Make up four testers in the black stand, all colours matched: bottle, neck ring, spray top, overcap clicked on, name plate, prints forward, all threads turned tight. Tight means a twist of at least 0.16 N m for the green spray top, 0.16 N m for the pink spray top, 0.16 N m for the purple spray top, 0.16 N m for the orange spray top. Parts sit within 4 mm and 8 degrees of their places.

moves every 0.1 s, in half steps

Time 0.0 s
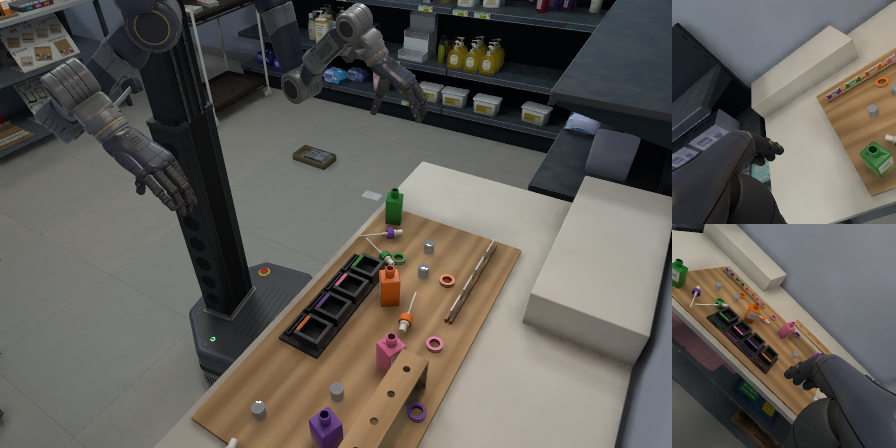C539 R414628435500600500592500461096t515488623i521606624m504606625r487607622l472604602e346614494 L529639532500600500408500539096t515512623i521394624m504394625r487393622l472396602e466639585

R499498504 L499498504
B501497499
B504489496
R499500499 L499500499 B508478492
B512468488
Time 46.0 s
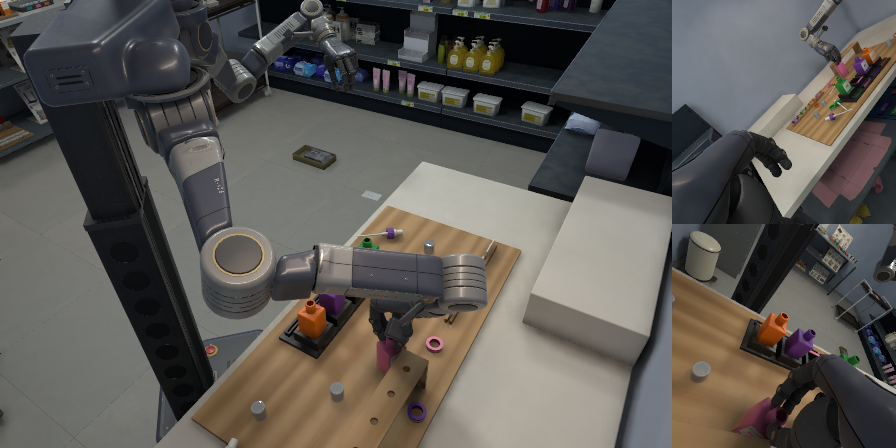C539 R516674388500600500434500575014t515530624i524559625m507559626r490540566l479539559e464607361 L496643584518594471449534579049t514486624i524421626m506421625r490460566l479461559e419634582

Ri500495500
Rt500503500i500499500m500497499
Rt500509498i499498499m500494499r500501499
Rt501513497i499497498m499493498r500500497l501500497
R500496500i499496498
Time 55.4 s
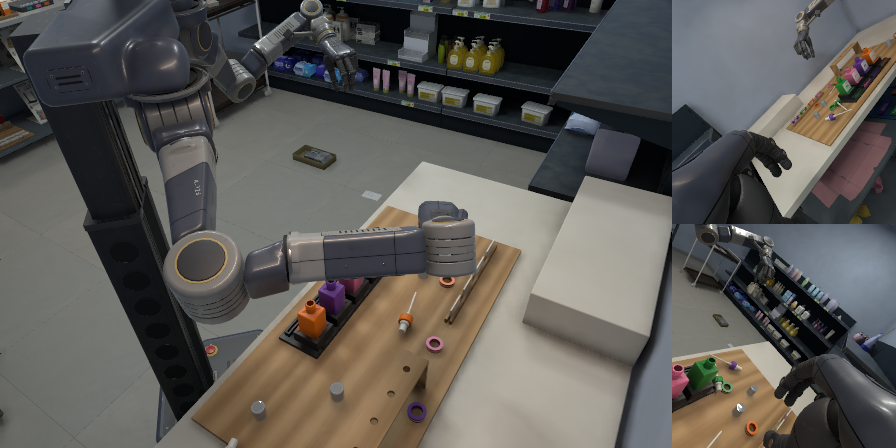C539 R533643412504594534512465593035t515522625i524572625m507571626r490540566l479539560e456605357 L495643584519594471449534579049t514486624i524421626m506421625r490460566l479461559e419634582

B499499500
B492492500
R497498500 B482483500
B476477500
B478478500
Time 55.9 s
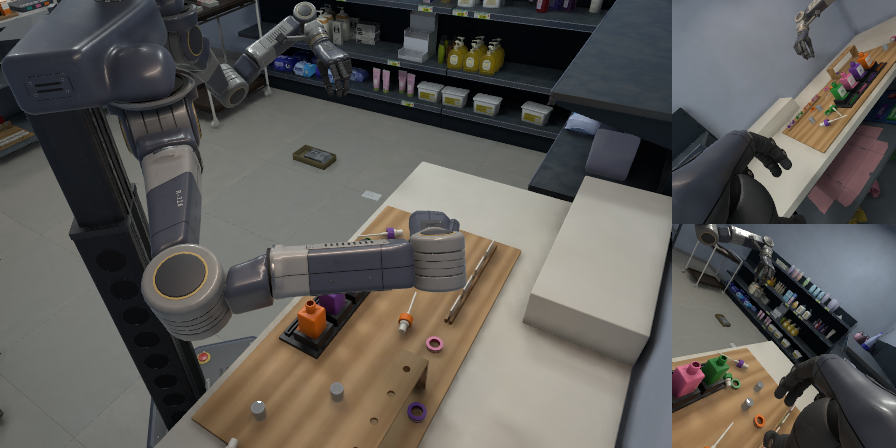C539 R527642403504594534512466593035t515522625i524572625m507571626r490540566l479539560e451605349 L489642575519594471449534579049t514486624i524421626m506421625r490460566l479461559e414634575

B486486500
hold
hold
hold
hold
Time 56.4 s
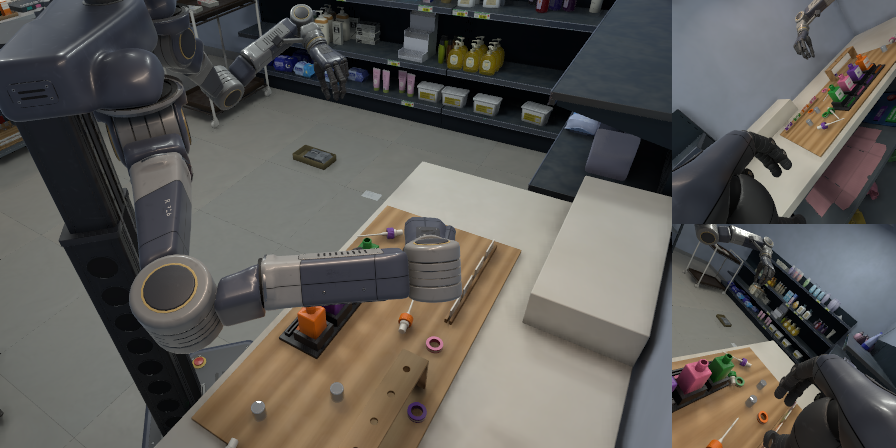C539 R527643402504594534512466593035t515522625i524572625m507571626r490540566l479539560e449605345 L489643574518594471449534579049t514486624i524421626m506421625r490460566l479461559e412634571

R492498489
hold
hold
hold
hold
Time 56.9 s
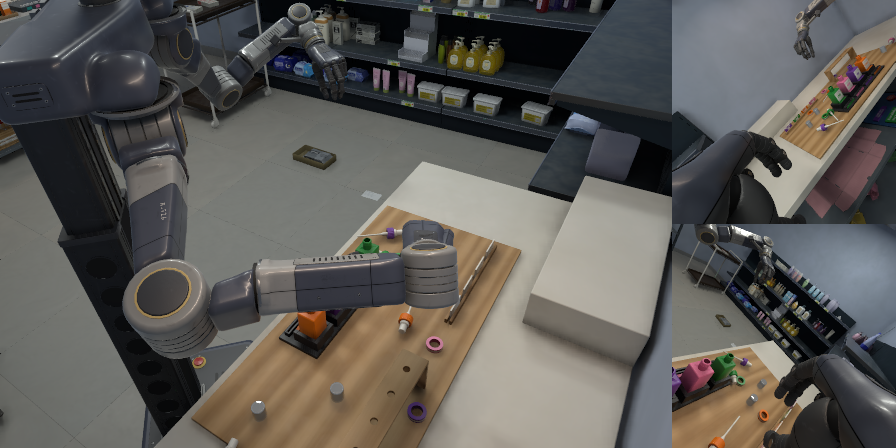C539 R526643400504594534512465593035t515522625i524572625m507571626r490540566l479539560e449605345 L488642572519594471449534579049t514486624i524421626m506421625r490460566l479461559e412634571

hold
Rt499499500i499502501m500499499
Rt499491501i498511502m499489492
Rt499479501i496521501m498478477
Rt500471499i495528498m499477463
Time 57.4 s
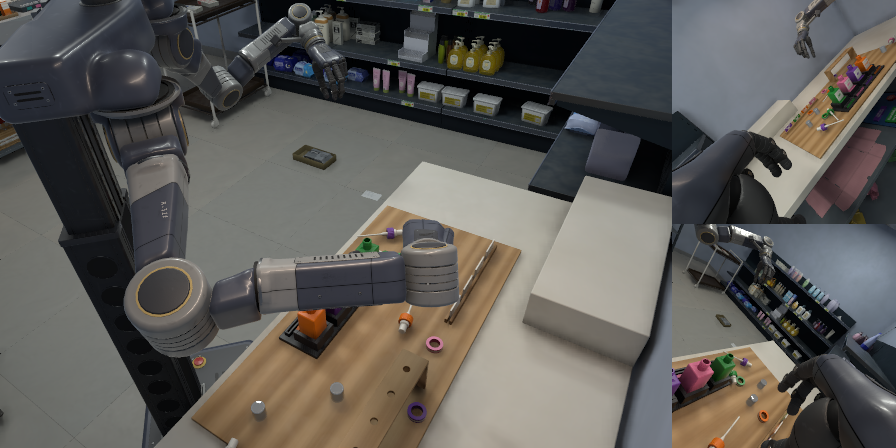C539 R526643400504594534512465593048t514508626i521588627m504553609r490540566l479539560e449605345 L488642572519594471449534579049t514486624i524421626m506421625r490460566l479461559e412634571

Rt501475497i495523496m502485460
Ri495512497
Rm500498491
Rm500500496
Rt500502500
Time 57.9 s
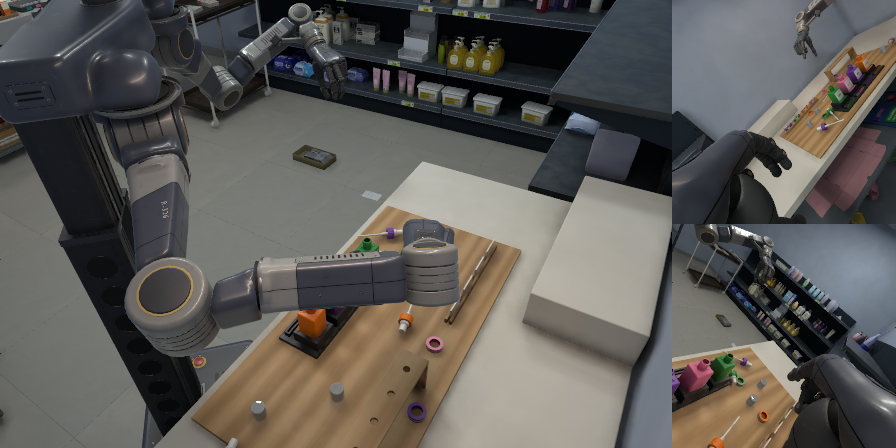C539 R526643400504594534512465593071t515488623i515605624m506544576r490540566l479539560e449605345 L488643573519594471449534579049t514486624i524421626m506421625r490460566l479461559e412634571

R499504482499504504500t500513501i500492501
R502514453494512511500t500516501i500489501
R506526424490522518500t500514501i500487501e499486496
R508538400489530525500t500513500i500487500e504480496
R508550394490534530500t500513500i500487500e510490501
